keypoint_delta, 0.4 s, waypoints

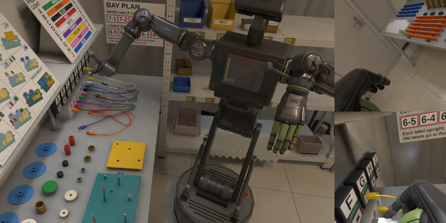R -374 737 1316, -69 68 24, 24 -10 96, 2, tips 16 34 124, 16 57 125, 6 45 63, -10 43 56, -22 42 51. L 354 516 597, 0 100 0, 44 0 90, 96, tips 15 12 123, 21 -106 124, 4 -106 125, -13 -107 122, -28 -104 102. Base. Camera 889, 3 60 80, 100 -6 0

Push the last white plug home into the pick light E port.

R469517456501498508500499499t501519493i503481492m500500500r500501500l501500500 L500500500 B500500500
